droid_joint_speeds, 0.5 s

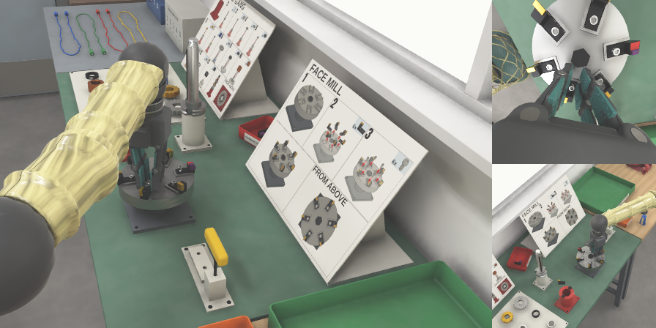R joints 107 33 82 97 105 90 5, 758 -61 111, 0 0 -100, 85 -53 0, 16. Torso joints 476. Camera 570 -916 700, 35 76 -54, 92 -39 5

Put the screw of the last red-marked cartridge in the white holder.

[0.03, -0.01, 0.01, -0.02, 0.03, 0.03, 0.02, 0.80, 0.000]
